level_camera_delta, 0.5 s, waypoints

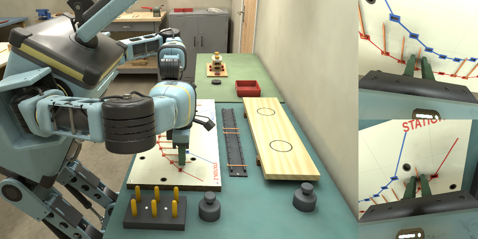R -4 533 777, -1 100 0, -7 0 -100, 13. L -43 533 1059, -1 100 0, -7 0 -100, 17. Base. Camera 1406, -1 45 89, 100 2 0

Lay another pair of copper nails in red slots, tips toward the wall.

R504488499500500500507 L505488500500500500503 B500500500
